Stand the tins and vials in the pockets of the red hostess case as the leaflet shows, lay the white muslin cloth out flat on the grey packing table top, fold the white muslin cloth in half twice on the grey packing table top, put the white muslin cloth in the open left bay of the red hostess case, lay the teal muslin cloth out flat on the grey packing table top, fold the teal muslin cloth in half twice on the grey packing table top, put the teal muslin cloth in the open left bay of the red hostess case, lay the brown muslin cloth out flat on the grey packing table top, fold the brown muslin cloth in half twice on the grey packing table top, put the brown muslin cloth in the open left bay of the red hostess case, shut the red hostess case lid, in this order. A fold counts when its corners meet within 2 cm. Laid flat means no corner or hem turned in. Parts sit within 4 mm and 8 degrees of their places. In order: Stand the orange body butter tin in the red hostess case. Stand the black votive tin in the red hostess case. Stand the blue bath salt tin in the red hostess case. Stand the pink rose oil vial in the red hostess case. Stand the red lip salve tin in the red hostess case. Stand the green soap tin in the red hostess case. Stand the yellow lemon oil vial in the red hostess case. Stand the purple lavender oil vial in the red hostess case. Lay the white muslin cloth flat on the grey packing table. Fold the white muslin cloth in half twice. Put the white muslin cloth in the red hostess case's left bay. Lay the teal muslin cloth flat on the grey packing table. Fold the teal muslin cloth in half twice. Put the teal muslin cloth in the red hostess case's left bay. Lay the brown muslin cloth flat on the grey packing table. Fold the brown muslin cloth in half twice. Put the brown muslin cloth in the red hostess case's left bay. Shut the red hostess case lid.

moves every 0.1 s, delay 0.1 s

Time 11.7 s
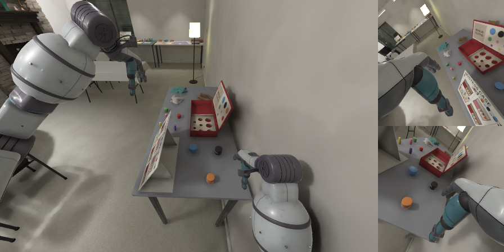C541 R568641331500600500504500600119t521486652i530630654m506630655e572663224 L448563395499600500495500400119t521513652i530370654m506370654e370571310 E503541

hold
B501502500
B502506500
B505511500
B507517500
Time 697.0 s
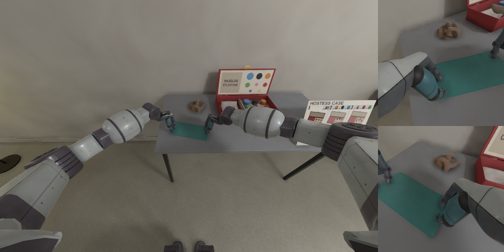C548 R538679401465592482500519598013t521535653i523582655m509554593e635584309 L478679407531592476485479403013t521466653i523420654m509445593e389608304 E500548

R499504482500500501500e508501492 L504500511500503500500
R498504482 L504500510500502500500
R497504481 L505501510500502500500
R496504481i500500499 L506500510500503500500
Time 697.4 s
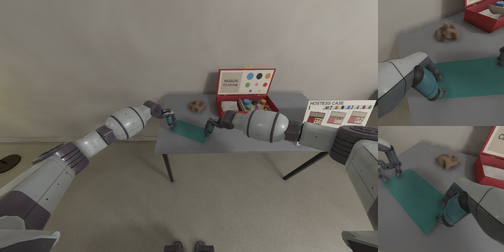C548 R537679394464592484500517599013t521535653i523582655m509554593e638584306 L480679412530592474481479404014t521466653i523418655m509445593e393608307 E500548

R496504482499501500500 L506500509500503500500i499498501
R495504482500501501500 L507501508500503500500
R494503482 L508501506500503500500
R494503482 L508501506500503500500e508496508
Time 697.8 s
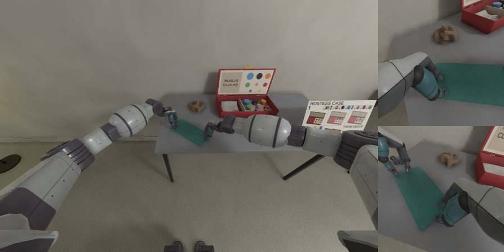C548 R536679387463592484500517599013t521535653i523581654m509554593e641586302 L482679415529592473477479405014t521466653i523418655m509445593e397607310 E500548

R493503482i499502501 L508501505500503500500
R492503482500500501500 L509501505500503500500
R492503482 L510502504500503500500
R491504481e502503496 L510501503500503501500
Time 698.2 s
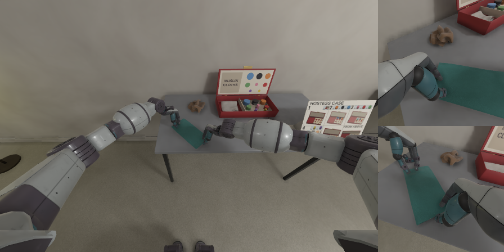C548 R532679380463592485500516599013t521535653i523582655m509554593e643588299 L486679418528592472473479406014t521466653i523418655m509445593e401606314 E500548

R490504482499500501500 L510501502500503501500i499499500
R490504482500500501500 L511501501500503500500
R490504482 L511501500500503500500
R489504482 L511501500500503500500
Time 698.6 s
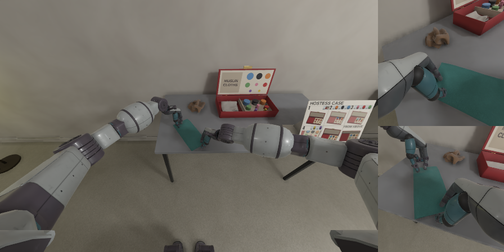C548 R528679372461591486500515599013t521535653i523582655m509554593e644590297 L490679418526592470468479407014t521466653i523418655m509445593e405606316 E500548

R488504483499500501500i500500501 L511501499500503500500
R488504484 L512501498500503500500
R487504483 L512501497500503500500
R487504483500500500500 L512501496500503500500i499499500
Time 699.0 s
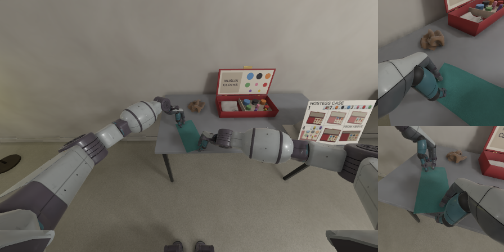C548 R524679366461591487500514599013t521535653i523581655m509554593e643593295 L494679418525592470465479409014t521466653i523418655m509445593e408607317 E500548

R488504485500500501500e497506499 L511501496i500499499
R489505487i499502500 L510501496499502500500
R491504489 L508501496499502500500
R492504491 L507501497500502500500
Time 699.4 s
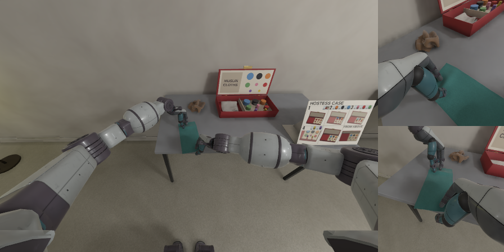C548 R519679360460591488500513599013t521535653i523581655m509554593e642595294 L499679416524592469462480410014t521466653i523418654m509445593e410607318 E500548

R494504493 L505500498
R496504495i500502499 L503500498500501500500i499500501
R498504496
R499504498 L501501500
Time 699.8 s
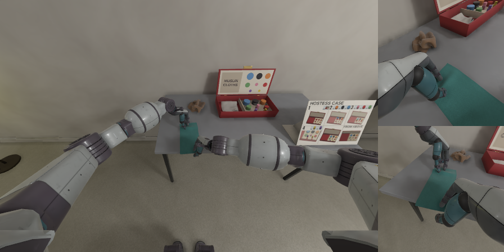C548 R516679357460591488500513599013t521535653i523581655m509554593e641597294 L502679415523592468459479411014t521466653i523418654m509445593e410607318 E500548

hold
Ri499501501
R500503499500500500500
R499504498 L500501500
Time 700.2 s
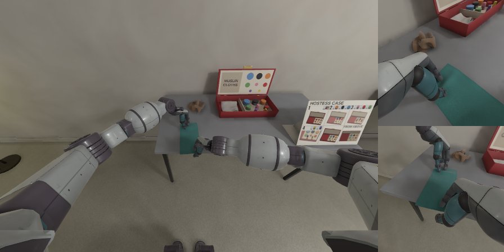C548 R516679357460591488500513599013t521535653i523582654m509554593e641597294 L502679414523592468459479411013t521466653i523419655m509445593e411607318 E500548

R499504497 L501500500
R498504496
R498504495i499501501 L501500500
L501498500
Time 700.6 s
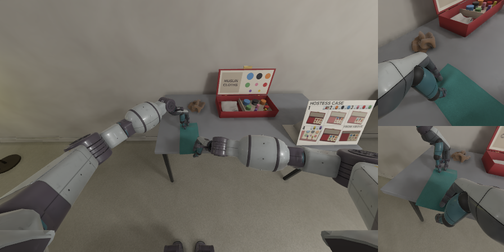C548 R516679356460591489500513599013t521535653i523582655m509554593e641597294 L502679414523592468459479411014t521466653i523418655m509445593e411607318 E500548

R500504497 L500496501
R500504498 L500496501i500501500
hold
L500501500
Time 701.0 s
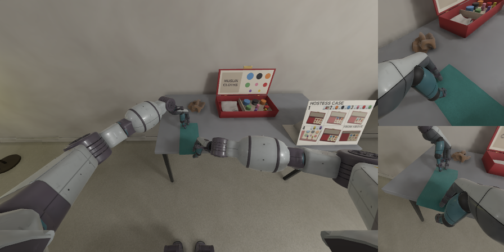C548 R515679355460591489500512599013t521535653i523582655m509554593e641598293 L502677414523592468459479411014t521466653i523418655m509445593e410607318 E500548

hold
hold
hold
Ri500501499 L500501501i500499500
hold
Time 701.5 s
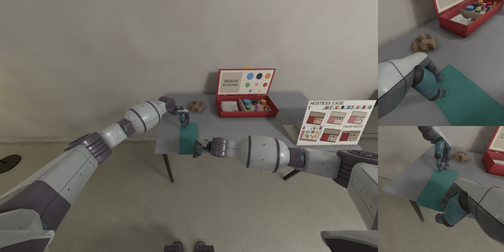C548 R515679355460591489500512599013t521535653i523582655m509554593e641598293 L502677414523592468459479411013t521466653i523419655m509445593e410607318 E500548

hold
L500501500
L500501500
Ri499501501
R500501499500500500500t500497500i499504501 L500497499t500502500i499497500
R500498498502500500500i499505501 L500490498501499499500
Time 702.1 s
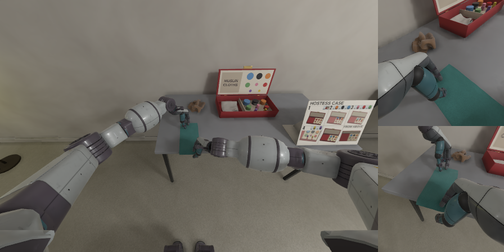C548 R515680355460591488500513599013t521535653i523581654m509554593e641598293 L502678414523592468459479411014t521466653i523418655m509445593e411607318 E500548

R499494497504500500500 L499484494503497499500t500502500
R499490497507500500500i499503500 L498481487506495498500i500499500e473498487
R499491496510500500500i500499500 L495482477508493496500
R500496495512500500500e504509486 L491486468510493494500
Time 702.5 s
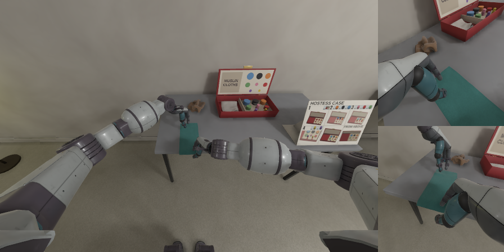C548 R515677354460591494500506600018t521532653i522586655m509554593e642599291 L502671412525593474462484409017t521468653i523416655m509445593e404606315 E500548

R501499495513500501500e504511484 L489491461512493493500
R502500496514500501500e505512481 L489493459512493493500
R503501496514500502500 L489496458512493494500
R503500496513500502500 L490497460513493494500
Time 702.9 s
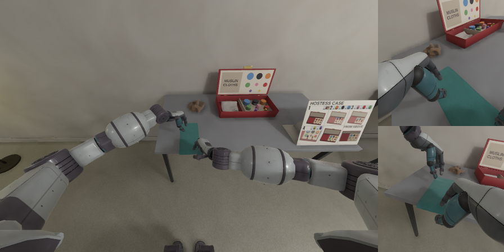C548 R516676354459591511500488599017t521532653i522585655m509554593e644603284 L499666397536593493472503404017t521468653i523416655m509445593e386611298 E500548

R504502496513500502500 L491501460513493494500
R504502497514500502500 L493502462513494494500
R503502497514500501500 L495503465514495495500
R503501497513500501500 L496506467514495496500
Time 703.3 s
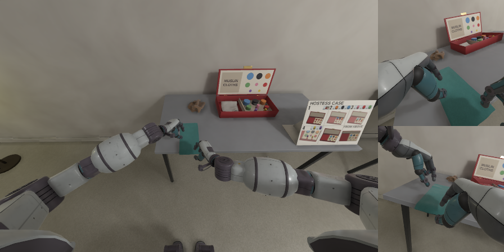C548 R517676353458587526500472596017t521532653i522585655m509554593e646608275 L495664384543590512482522404017t521468653i523416655m509445593e377621276 E500548

R503502497513500502500e500511483 L498508468514495497500
R503503498513500502500 L498509469514494497500e513531438
R503504499513499501500 L499511470515494497500e519532435
R503504499514499501500 L499513471516495498500e531535428
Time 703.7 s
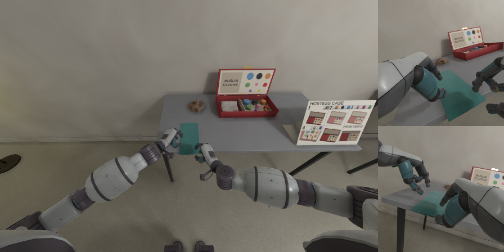C548 R518676353456579543500452588017t521532653i522585655m509554593e646613268 L494665369546581535491544411017t521468653i523416655m509445593e379633251 E500548

R503506498514500501500 L499514473516495498500
R503505498514500501500 L499514477516495498500
R503506499513499501500 L500517481515496499500
R502506500511499502500 L500518486513497499500
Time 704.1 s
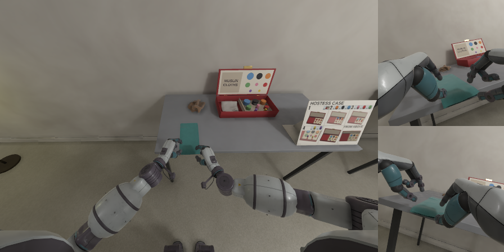C548 R520677352455569557499436577017t521532653i522585655m509554593e645618262 L494668359546569556499563423017t521468653i523416655m509445593e395647220 E500548

R502507500510500501500 L499519490511498499500
R502506500509500501500 L499520491511499500500
R502506500509500501500 L499519492510500500500
R502505499508500501500 L500517494509501500500
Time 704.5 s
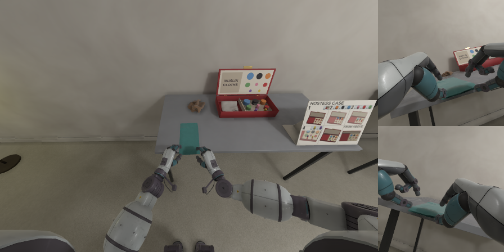C548 R521679353454560566499426567017t521532653i522585655m509554593e643622259 L493673355546559567501575434017t521468653i523416655m509445593e428656196 E500548

R501504500506500500500 L500513497507501500500
R500502501504499500500 L500509499504500500500
hold
R500501500
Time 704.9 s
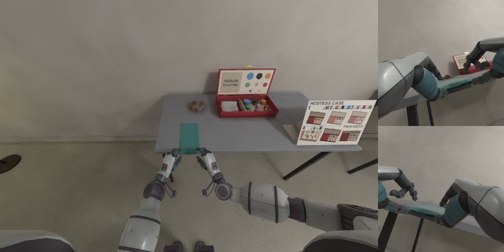C548 R521680353453552571500419559017t521532653i522585655m509554593e641623259 L493679353547550573500583444017t521468653i523416655m509445593e449657190 E500548

hold
hold
Le495500501
Le485500502
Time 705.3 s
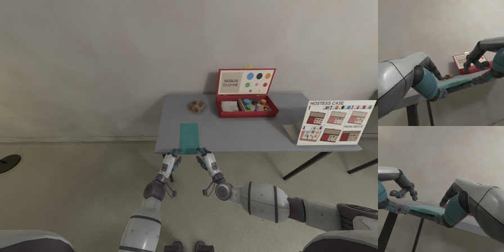C548 R521680353453552571500419559017t521532653i522585655m509554593e641624259 L494679353546550573500583444017t521468653i523416655m509445593e449657191 E500548

Le478500504
Le477499504
Le479499505
Le481499505
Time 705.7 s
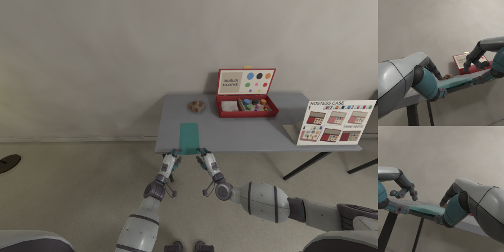C548 R521680353453552571500419559017t521532653i522585655m509554593e641624259 L493679353546550573500583444017t521468653i523416655m509445593e441657192 E500548

Le482499504
R500499500 Le484499505
Le485499505
Le485498505
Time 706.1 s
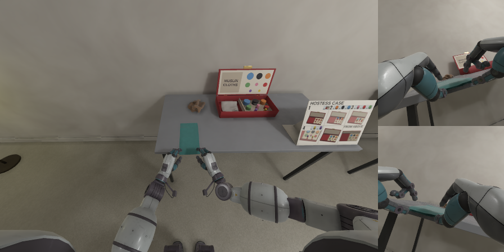C548 R521680353453552571500419559017t521532653i522585655m509554593e641624259 L493679353546550573500583444017t521468653i523416655m509445593e434656194 E500548

Le486498505
L501499500e486498506
R500502499 L501501500e487499505
R500502500501500500500 L500502500501501500500e492500504
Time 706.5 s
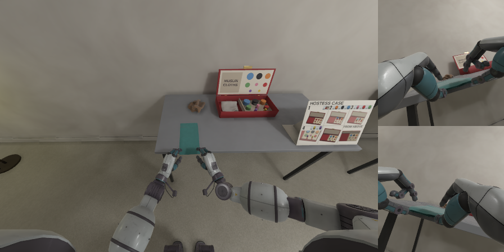C548 R521680353453552571500419559017t521532653i522585655m509554593e641624259 L493680353546550573500583444017t521468653i523416655m509445593e428656196 E500548

R500505501502500500500 L500505500e498500503
R500508502503500500500 L500508501502500500500e502501503
R500510503504500500500 L500509503503500500500
R500512504504500500500 L499513505503500500500
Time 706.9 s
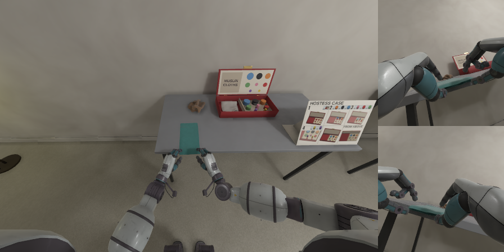C548 R521682354453550573500417556017t521532653i522585655m509554593e639625260 L494681353547548574500584446017t521468653i523416655m509445593e426656198 E500548

R500509507505500500500 L498509509504500500500
R500507509504500500500 L499507510
R499504509 L499504509501500500500
R500501508501500500500 L500501507
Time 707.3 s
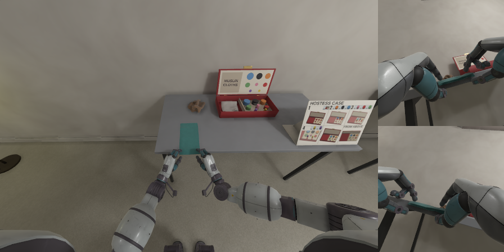C548 R521686356453545576500414551017t521532653i522585655m509554593e636628261 L493685356547545576500586449017t521468653i523416655m509445593e427657201 E500548

R500501505 L500501505
R500500502 L500500503
hold
hold
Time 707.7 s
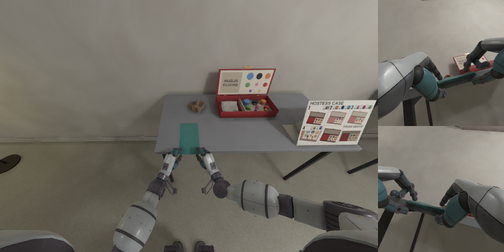C548 R521686359453544576500413550017t521532653i522585655m509554593e635628262 L493686359547544576500586450017t521468653i523415655m509445593e427657204 E500548

R500498500t500501500i500496500 L500498500t500498500i500503500
R500495499t500505500i501493500 L500495499t500495500i500506500
R500494498i501493500 L500494498i501506500
R500495497t500504500i501493500 L500495497t500495500i501506500
